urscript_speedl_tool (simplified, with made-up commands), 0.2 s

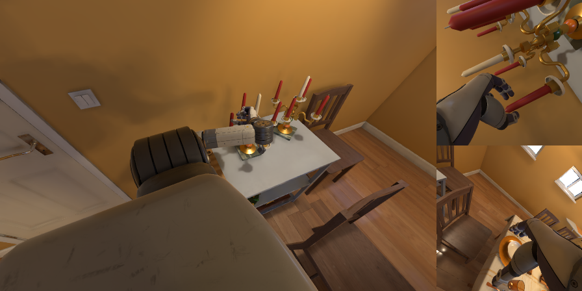R 546 285 -236, 1 100 2, 90 -2 43, 96, tips 15 -12 123, 21 106 124, 4 106 125, -13 107 122, -28 104 102. L 88 493 584, -74 36 57, -63 -8 -77, 33, tips 15 -23 124, 23 -70 125, 6 -71 125, -10 -40 66, -21 -40 59. Base. Head 66 50. Camera 1601, 0 77 64, 100 0 0

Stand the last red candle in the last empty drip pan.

right: speedl(in_tool([0.000, 0.000, 0.000, 0.00, 0.00, 0.00]), a=5)
right: rq_move(0)
right: set_thumb([0.000, 0.000, 0.000])
right: set_index([0.000, 0.000, 0.000])
right: set_middle([0.000, 0.000, 0.000])
right: set_ring([0.000, 0.000, 0.000])
right: set_little([0.000, 0.000, 0.000])
left: speedl(in_tool([-0.035, 0.152, -0.115, 0.00, 0.00, 0.00]), a=5)
left: rq_move(167)
left: set_thumb([0.000, 0.000, 0.000])
left: set_index([0.000, 0.000, 0.000])
left: set_middle([0.000, 0.000, 0.000])
left: set_ring([0.000, 0.000, 0.000])
left: set_little([0.000, 0.000, 0.000])
set_base([0.000, 0.000, 0.00])
set_head([0.00, 0.00])
